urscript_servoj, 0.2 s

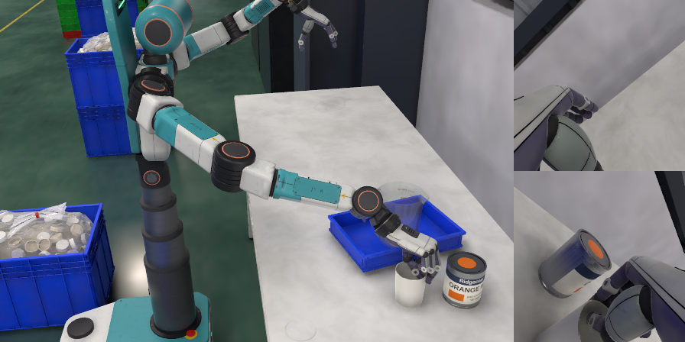R joints 73 54 -77 43 45 -33 39, 675 -643 74, 15 -28 -95, 85 -46 27, 0, tips 15 39 121, 23 54 121, 6 54 123, -9 31 77, -18 32 68. L joints 100 45 -62 98 69 -98 46, 578 198 394, 0 0 -100, -100 0 0, 93, tips 15 10 122, 21 -103 119, 4 -105 123, -13 -106 119, -28 -102 98. Torso joints 380. Camera 237 -1602 895, 6 88 -47, 100 -8 -4
servoj([1.2698, 0.9457, -1.3524, 0.7436, 0.7908, -0.5839, 0.6805]) # right
rq_move(255) # right
set_thumb([0.015, 0.039, 0.121]) # right
set_index([0.023, 0.054, 0.121]) # right
set_middle([0.006, 0.054, 0.123]) # right
set_ring([-0.009, 0.031, 0.077]) # right
set_little([-0.018, 0.032, 0.068]) # right
servoj([1.7433, 0.7880, -1.0766, 1.7095, 1.2103, -1.7040, 0.8034]) # left
rq_move(0) # left
set_thumb([0.015, 0.010, 0.122]) # left
set_index([0.021, -0.103, 0.119]) # left
set_middle([0.004, -0.105, 0.123]) # left
set_ring([-0.013, -0.106, 0.119]) # left
set_little([-0.028, -0.102, 0.098]) # left
set_torso([0.380])

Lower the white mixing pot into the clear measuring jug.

servoj([1.3063, 0.9585, -1.4066, 0.7615, 0.8138, -0.5900, 0.6934]) # right
set_thumb([0.016, 0.049, 0.117]) # right
set_index([0.022, 0.049, 0.119]) # right
set_middle([0.005, 0.048, 0.120]) # right
set_ring([-0.009, 0.030, 0.073]) # right
set_little([-0.016, 0.031, 0.064]) # right
servoj([1.7452, 0.7874, -1.0759, 1.7081, 1.2111, -1.7053, 0.8026]) # left
set_torso([0.379])
